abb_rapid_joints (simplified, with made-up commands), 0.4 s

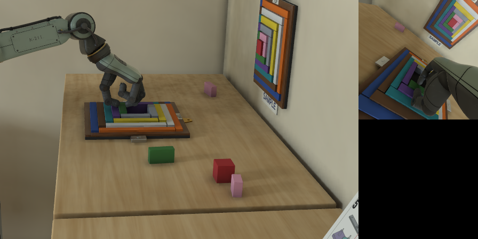R joints -66 -20 122 -11 -68 22, 240 320 30, -3 0 -100, 69 72 -2, 6, tips 22 37 129, 24 70 131, 8 54 75, -13 51 67. Torso joints 718. Base. Camera 1295 -821 542, -57 75 -33, 79 61 5
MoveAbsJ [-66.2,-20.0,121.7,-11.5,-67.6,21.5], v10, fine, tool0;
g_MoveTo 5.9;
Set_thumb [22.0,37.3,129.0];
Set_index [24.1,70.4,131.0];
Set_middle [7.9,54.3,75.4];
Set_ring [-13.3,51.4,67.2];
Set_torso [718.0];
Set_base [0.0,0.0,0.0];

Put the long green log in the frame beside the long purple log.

MoveAbsJ [-66.4,-20.3,121.6,-11.7,-67.2,21.8], v10, fine, tool0;
g_MoveTo 6.5;
Set_thumb [22.0,36.3,129.0];
Set_index [24.1,71.4,130.9];
Set_middle [7.9,53.5,76.0];
Set_ring [-13.3,50.6,67.7];
Set_base [0.0,-0.1,0.0];
